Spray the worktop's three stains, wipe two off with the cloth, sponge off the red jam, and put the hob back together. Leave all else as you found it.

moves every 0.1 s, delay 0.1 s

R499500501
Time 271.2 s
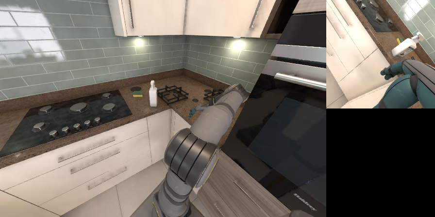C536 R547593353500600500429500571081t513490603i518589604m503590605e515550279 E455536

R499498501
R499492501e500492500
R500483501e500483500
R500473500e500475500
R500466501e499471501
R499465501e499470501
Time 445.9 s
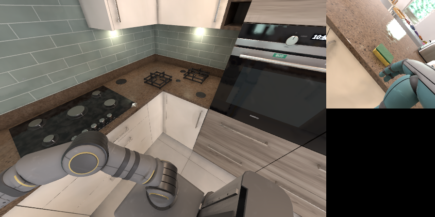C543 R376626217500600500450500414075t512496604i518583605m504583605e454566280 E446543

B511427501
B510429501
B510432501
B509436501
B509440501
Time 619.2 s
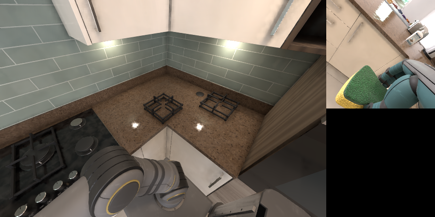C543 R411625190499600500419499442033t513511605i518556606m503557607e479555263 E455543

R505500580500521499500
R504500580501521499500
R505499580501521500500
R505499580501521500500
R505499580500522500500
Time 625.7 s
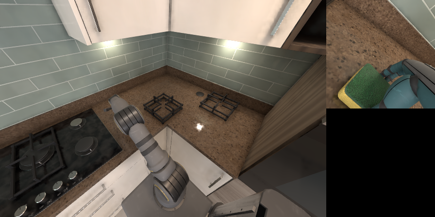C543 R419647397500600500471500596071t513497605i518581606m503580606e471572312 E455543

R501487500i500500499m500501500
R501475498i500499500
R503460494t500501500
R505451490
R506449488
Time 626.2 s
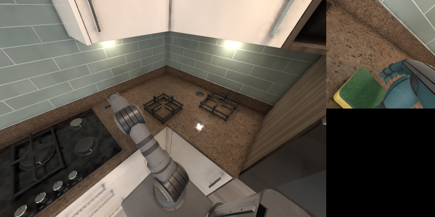C543 R420637396499600500471500596075t513496604i518583605m503583606e474568310 E455543

R506455489
R504469492
hold
hold
hold
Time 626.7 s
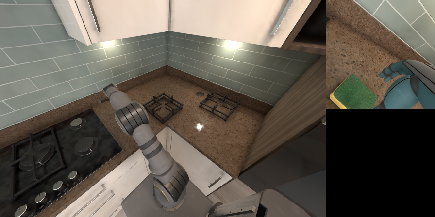C543 R421626393499600500471500596074t513496604i518583605m503583606e477563306 E455543

hold
hold
Rt504502501i500502500
Rt526516501i501513496m500508500
Rt545540490i502523489m500519498
Rt544562474i504530481m500534489
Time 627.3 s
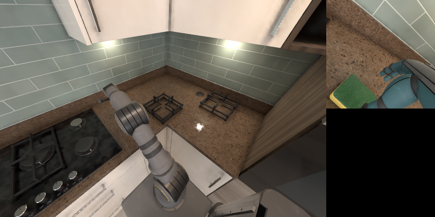C543 R421625393499600500471500596073t529504606i518590603m503588606e477563306 E455543

Rt517570461i504525480m500535482
Rt490556466m501524484
Ri501507493
Rt489511495i500500501m500503497
Rt495503499i499486510m500492506
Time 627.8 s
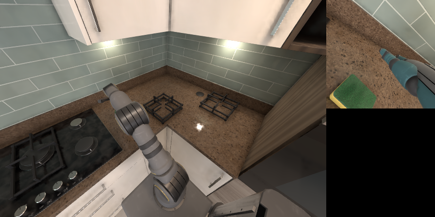C543 R421625393499600500471500596027t552584563i522620581m504627588e477563306 E455543

Rt501498502i498464513m500472513
Rt502497502i497456505m500454509
Rt502496503i498465496m500457500
Rt503497502i499483495
Ri500493496
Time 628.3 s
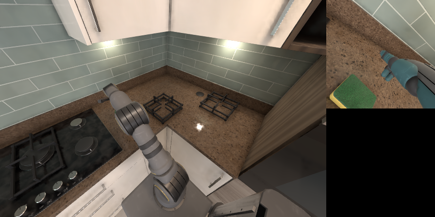C543 R421625393499600500471500596000t552582566i519572590m504578597e477563306 E455543

Rm500495497
Rt501499500
R509498502501502500500i500495496m500493494
R524495504502504500500t499500500i500494496m500493495
R542492507503507501500t498501500i500494497m500493496
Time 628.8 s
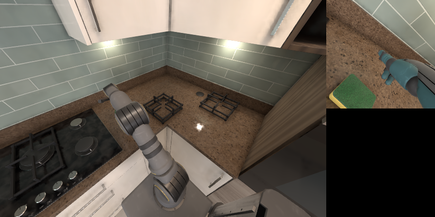C543 R422625393500600501472499596000t554580567i519565586m504567591e477563306 E455543

R557490510504510501500t501500500i500498501m500499501
R567489512505512501500t501500500i500500502
R572490513505512501500
R574491513505512501500
R575493513505512500500
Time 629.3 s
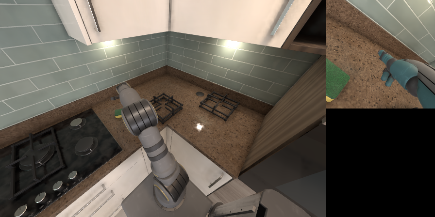C543 R444622397498600507485493599000t554581567i519562586m504565591e484557302 E455543

R575494513506513500500
R575496513506513500500
R575497513506513500500
R575498514505513500500
R575499514505513499500
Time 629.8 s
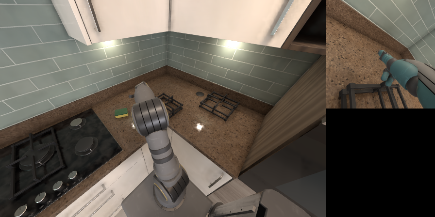C543 R473620403499599514501486599000t554581567i519562586m504565591e492552298 E455543

R575500514506513499500
R574500513506512499500
R574500513506512499500
R574501513506513498500
R575502514506513498500
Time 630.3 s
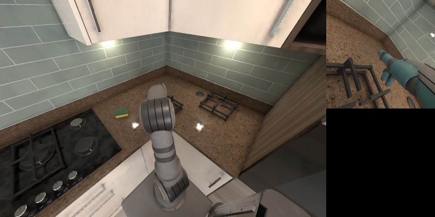C543 R501620408503598521517478596000t554581567i519562586m504565591e497552299 E455543

R575502514506513498500
R575502514505513498500
R574502514505513498500
R574503513505513498500
R574503513506512498500
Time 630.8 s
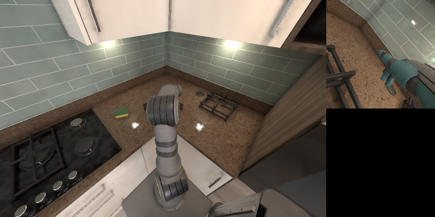C543 R532621414510596528534471589000t554581567i519562586m504565591e503554307 E455543

R574503513506512497500
R574504514506512497500
R574505514505513497500
R574506514505513497500
R574508513505513497500
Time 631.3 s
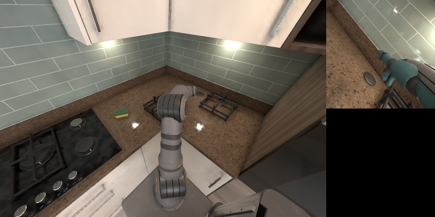C543 R558622419517593532546464581000t554581567i519562586m504565591e509559314 E455543

R573509513505513496500
R573510513505513496500
R572511514505512496500
R572513514505512496500
R567514512505511496500
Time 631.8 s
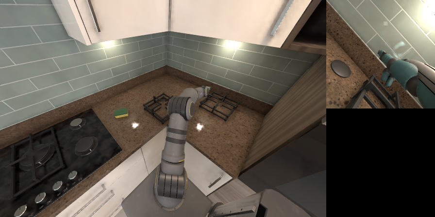C543 R586625425526590533557457570000t554581567i519562586m504565591e518570325 E455543

R559513511504510496500
R544510508503508497500
R526506505
hold
hold
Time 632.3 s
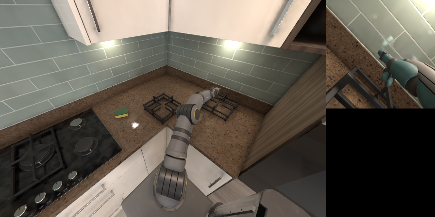C543 R605630428533588534563453562000t554581567i519562586m504565591e528586333 E455543

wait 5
R498499500
hold
hold
hold
R498510499
R497520498
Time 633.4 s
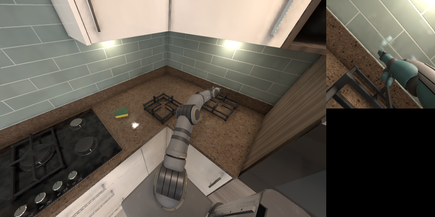C543 R606630428534588534563452561000t554581567i519562586m504565591e528587333 E455543

R496529498
R496531498
R498529499
R499525499
R499517500
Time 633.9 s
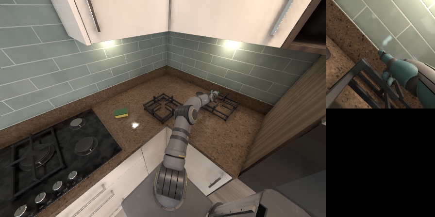C543 R605639428534588534563452561000t554581567i519562586m504565591e527590335 E455543

R499509500500499499500
hold
hold
R499500500500500500500
hold
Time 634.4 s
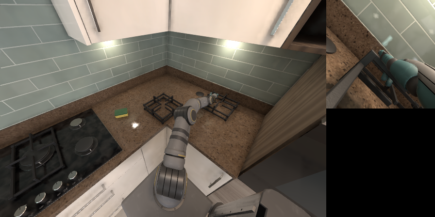C543 R605643428534588534562452562000t554581567i519562586m504565591e527592336 E455543

Ri500495496m500494496
Ri499486487m500485486
Ri499484481m500482479
Ri500498498m500498498
Ri500498498m500498497
Ri500498497m500498496
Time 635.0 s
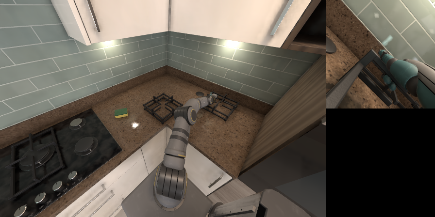C543 R605643428534588534562452562000t554581566i519549575m504550578e527592336 E455543

Ri500497495m500496495
Ri500497494m500496494
Ri500497494m500497494
hold
R499498499499500499500i500498495m500498495
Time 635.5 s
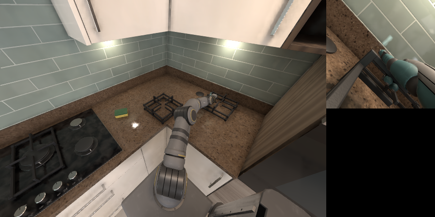C543 R605643428534588534562452562000t554581566i519545568m504545569e527592336 E455543

R500494498495500495500m500499496
R501489497491500491500i500499497m500499497
R501482497489500488500
R501473497489500489500i500499498
R500465498492500491500m500500498
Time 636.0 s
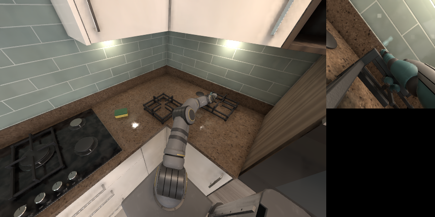C544 R605642427540587527559452566000t552584564i519544567m504542566e525593336 E455543

R500460498i500500498
R498456498i500500498m500501497
R498458499
R498467499i500500498m500501497
hold
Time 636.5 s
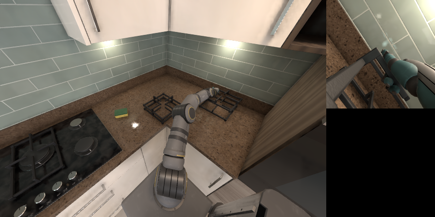C543 R606628426545586524556452568000t551585563i519542566m504541566e524588335 E455543

Rm500501497
hold
hold
hold
R497496498498500499500
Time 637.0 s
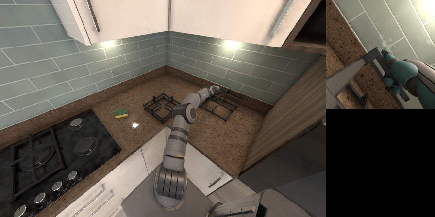C543 R606626426545586523556452568000t551585563i518542567m504540566e525586334 E455543

R498494498
R498485498497500498500
R498475499
R498468499m500501497
R498467499
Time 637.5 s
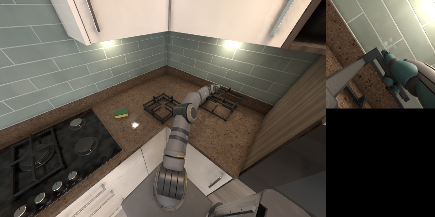C544 R606622426545586522556453568000t551585563i518542567m504540566e525586333 E455543

R498474498
R498483498
hold
hold
hold
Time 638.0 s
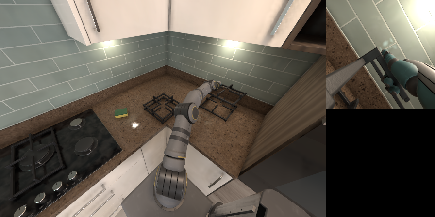C543 R606616426545586522556453568000t551585563i518542567m504540566e526584332 E455543

hold
hold
hold
hold
R497495498
hold
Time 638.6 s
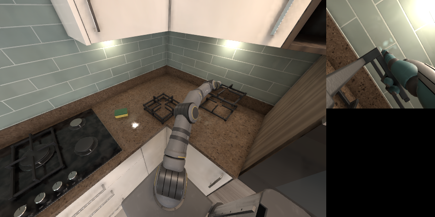C543 R606616426545586522556453568000t551585563i518542567m504540566e526584332 E455543

hold
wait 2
E507500
E529500
E562500
E596500
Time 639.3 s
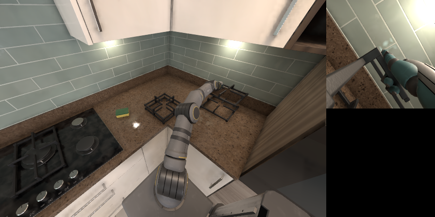C543 R617616420547586520560453565000t551585563i518542567m504540566e531583330 E459543

E624500
R498496499 E638500
E638500
E622500
E593500
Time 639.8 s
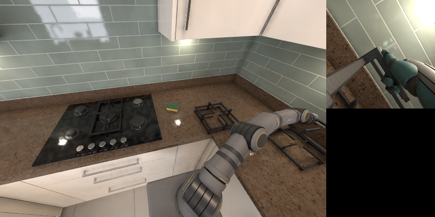C543 R702616327550586491585453523000t551585563i518542567m504540566e582583298 E491543

E556500
hold
hold
hold
hold
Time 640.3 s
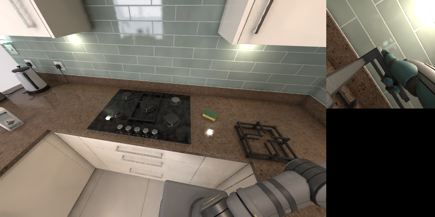C543 R724616258545586476588453494000t551585563i518542567m504540566e601583268 E510543

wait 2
B500501500
B501506500
B502514500
B504525500
B506535499
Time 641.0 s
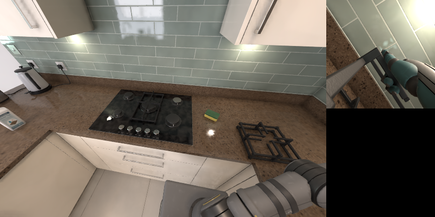C543 R724616257544586476588453494000t551585563i518542567m504540566e601583268 E510543

B508544499
B509551499
B510558499
B511563499
B512567499
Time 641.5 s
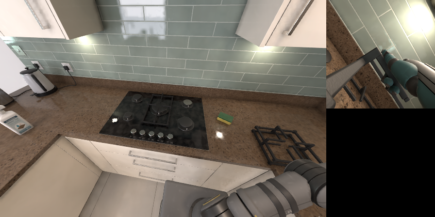C543 R724616257544586476588453494000t551585563i518542567m504540566e600583268 E510543

B512570499
B512572499
B512571499
B512569499
B511566499
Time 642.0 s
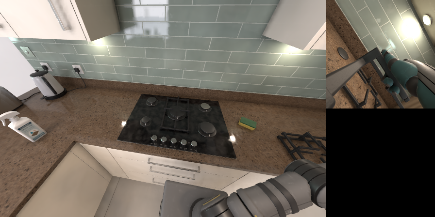C543 R724615257545586476588453494000t551585563i518542567m504540566e601583268 E510543

B510561499
B509555499
B508547499
B507539499
B506530500
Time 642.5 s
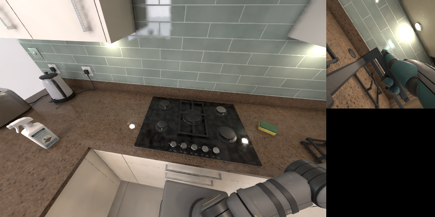C543 R724615257545586476588453494000t550585563i518542567m504539566e604583267 E510543

B504520500
B502510500
hold
hold
hold
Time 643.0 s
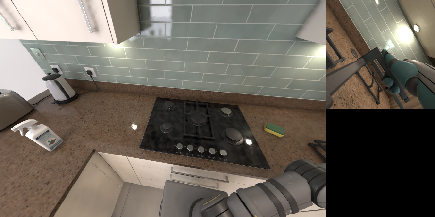C543 R724616257545586476588453494000t550585563i518542567m504539566e601583268 E510543

hold
R484496511498497501500
R470497521498494501500
R454498533498491500500
R443500540498489500500
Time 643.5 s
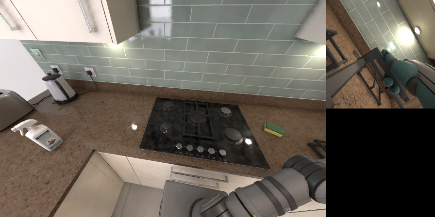C543 R720616261545586477588453497000t550585563i518542567m504540566e598580270 E510543

R437501543498488501500
R435503544499487501500
R434503545499487502500
R434503545499487502500
R434502546498487502500
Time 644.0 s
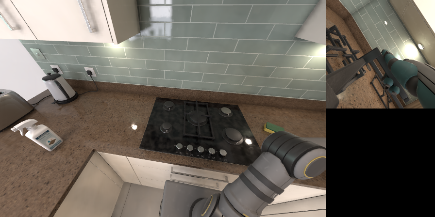C543 R695617279549586486587452513000t550585563i518542567m504540566e575562279 E510543

R435502545498487501500
R435502545498487501500
R435502545498487501500
R435502545498487501500
R436502546498487501500
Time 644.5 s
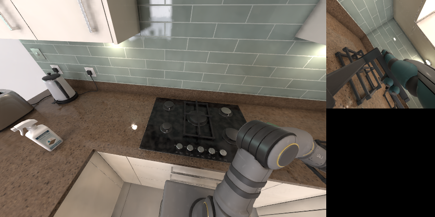C543 R673619294551586494584452527000t550585563i518542567m504539566e560556281 E510543

R436502546498487501500
R437502546498487501500
R436502545498487501500
R437501545498487500500
R436501546498486500500
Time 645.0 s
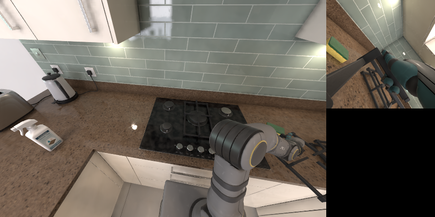C543 R649621312550587503578453541000t550585563i518542567m504540566e542554280 E510543

R437501546498486500500
R437500546498486500500
R437500546498487500500
R436500546498487499500
R436501546498487499500
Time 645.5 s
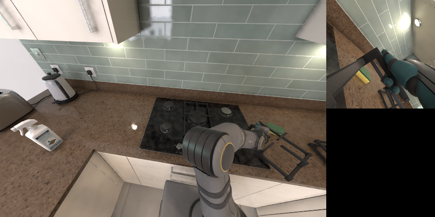C543 R623623331548587513569454555000t550585563i518542567m504540566e522557276 E510543

R437501545498487499500
R437501545498486500500
R437502545498486500500
R437502545499486500500
R437502545499486500500
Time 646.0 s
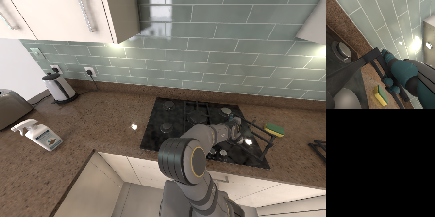C543 R599624348545587521558454567000t550585563i518542567m504540566e510562273 E510543

R437502545499487500500
R437501545499486499500
R438501544498487499500
R438501544498486499500
R438502544499487499500
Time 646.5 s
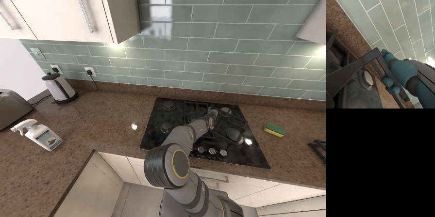C543 R577626364542587528547454575000t550585563i518542567m504540566e504567272 E510543

R438502544499486500500
R438502544499486499500
R438501544499486500500
R439501544499486499500
R438501544499486499500
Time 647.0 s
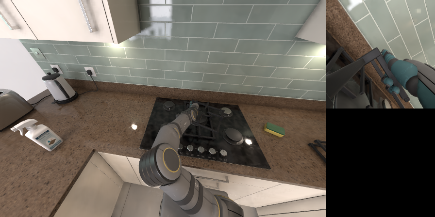C543 R553628381536587534533454582000t550585563i518542567m504540566e500573275 E510543

R439500544500487499500
R439500544500487499500
R439500544500486499500
R439500545500486499500
R439500544500486499500
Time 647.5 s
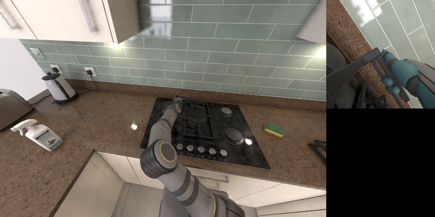C543 R529630399529587540518454587000t550585563i518542567m504540566e498579281 E510543

R440499544500486499500
R441499543500486500500
R447499539500488500500
R456498533500490499500
R471496521500493499500
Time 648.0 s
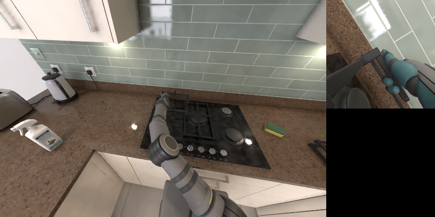C544 R506632415521587544504454589000t550585563i518542567m504540566e502589292 E510543

R485495511
hold
hold
hold
R502494499501500498500
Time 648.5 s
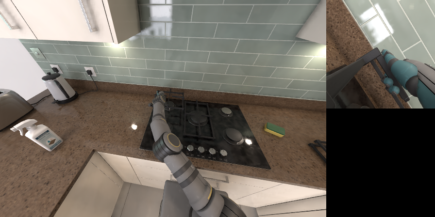C544 R500632420519587545500454589000t550585563i518542567m504540566e505594298 E510543

R502494498501500497500
hold
hold
R500495498500500497500
hold
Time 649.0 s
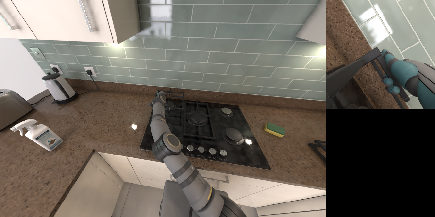C544 R500632420520587546499453588000t550585563i518542567m504540566e505594297 E510543

hold
hold
R501496498
hold
R502496497
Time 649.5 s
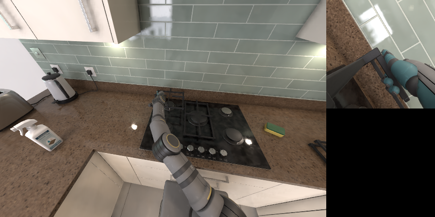C544 R500632420521586546499453588000t550585563i518542567m504540566e505595297 E510543

R503496496
R504496496
hold
R502496498500500498500
R501495498
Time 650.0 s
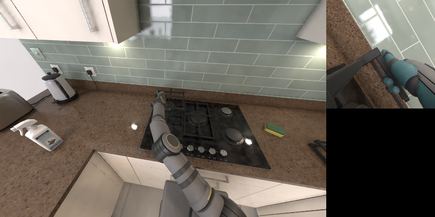C544 R501632419521586546499453588000t550585563i518542567m504540566e504594297 E510543

hold
hold
R504506502
R507517505500501498500
R507528505
